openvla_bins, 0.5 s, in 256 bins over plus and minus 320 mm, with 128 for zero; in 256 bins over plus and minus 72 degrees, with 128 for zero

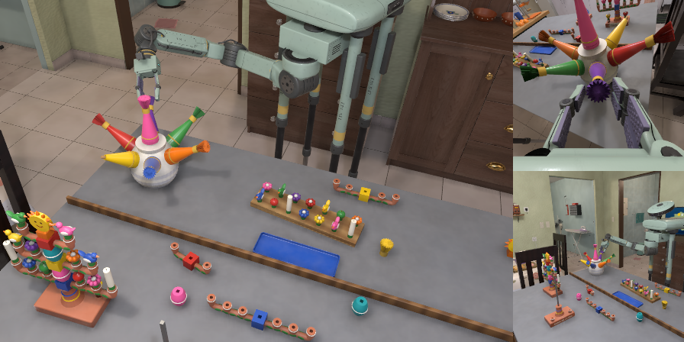R -382 -263 1622, 12 96 -27, -98 15 11, 45. Base. Camera 1085, 3 -75 -66

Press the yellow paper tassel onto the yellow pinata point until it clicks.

128 109 129 129 129 127 111 128 128 128
